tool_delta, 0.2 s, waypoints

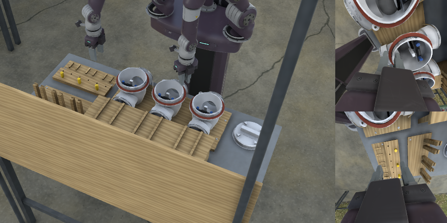R -285 1321 1484, 1 100 1, -41 1 -91, 50. L 114 1367 1368, -1 100 0, -87 0 -50, 20. Base. Camera 1559, 2 76 65, 100 -3 0

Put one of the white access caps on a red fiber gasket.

R500500500 L533479487500500493524 B500501500
